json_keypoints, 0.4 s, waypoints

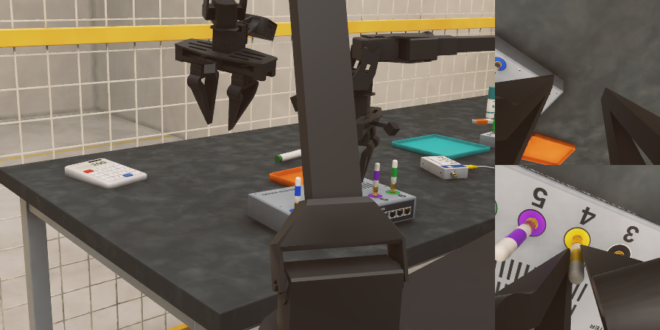R 387 -2 84, 1 -1 -100, -40 92 -1, 8. L 488 203 189, 15 -10 -98, 96 24 13, 36. Camera -217 846 376, 69 -68 -26, -70 -71 2
{"right": {"points": [386.0, -1.7, 203.9, 392.5, -15.0, 84.0, 381.4, 10.2, 83.8]}, "left": {"points": [469.3, 215.5, 307.2, 514.5, 210.2, 192.7, 461.1, 196.6, 185.7]}}

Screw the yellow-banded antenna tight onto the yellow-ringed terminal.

{"right": {"points": [386.3, -2.4, 203.8, 382.4, -12.7, 83.9, 391.5, 5.1, 83.7]}, "left": {"points": [469.5, 215.5, 307.2, 514.5, 210.2, 192.6, 461.1, 196.7, 185.7]}}
